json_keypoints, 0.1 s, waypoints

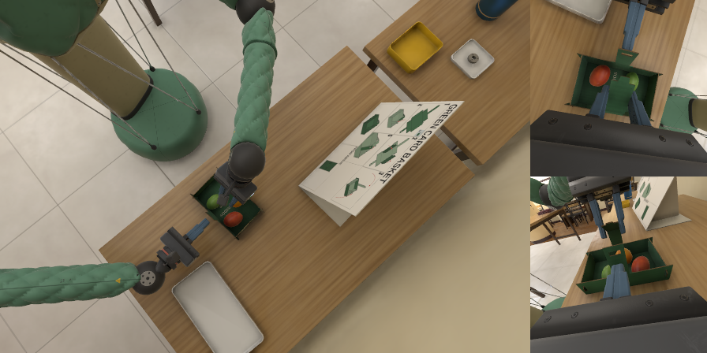R 694 -335 872, 22 92 -31, 97 -24 0, 0. L 718 -234 899, -11 -47 -88, -97 23 0, 33. Camera 847 -243 1759, -7 14 -99, 87 50 0
{"right": {"points": [667.2, -445.5, 909.1, 684.2, -332.2, 872.0, 703.7, -336.9, 871.9]}, "left": {"points": [730.4, -178.5, 1004.0, 692.1, -228.5, 898.5, 743.5, -240.4, 898.7]}}

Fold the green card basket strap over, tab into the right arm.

{"right": {"points": [670.7, -426.9, 908.5, 687.9, -313.7, 871.4, 707.3, -318.4, 871.3]}, "left": {"points": [716.7, -238.3, 1003.2, 694.6, -238.7, 883.3, 736.7, -248.4, 883.3]}}
